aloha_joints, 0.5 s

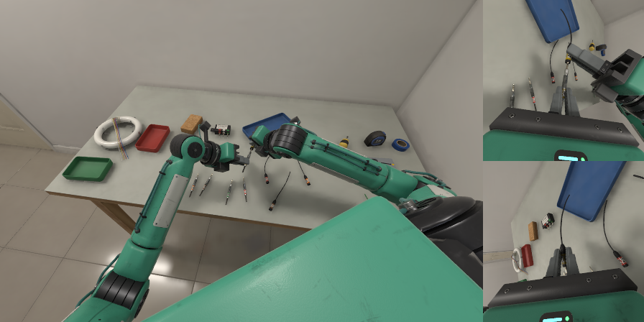R joints 14 53 -26 129 25 -71 -77, 558 -301 946, 72 6 -69, -55 -56 -62, 11. L joints 32 -7 -43 92 51 -79 -157, 503 -230 944, -4 -77 -63, -53 -52 67, 7. Torso joints 677. Camera 123 -36 1464, 57 -28 -77, -44 -90 0
[0.567, -0.128, -0.756, 1.606, 0.894, -1.380, -2.737, 0.06, 0.249, 0.926, -0.460, 2.248, 0.434, -1.237, -1.349, 0.10, 0.677]

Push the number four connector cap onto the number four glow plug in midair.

[0.567, -0.128, -0.756, 1.606, 0.894, -1.380, -2.737, 0.00, 0.233, 0.915, -0.475, 2.293, 0.398, -1.266, -1.325, 0.00, 0.678]
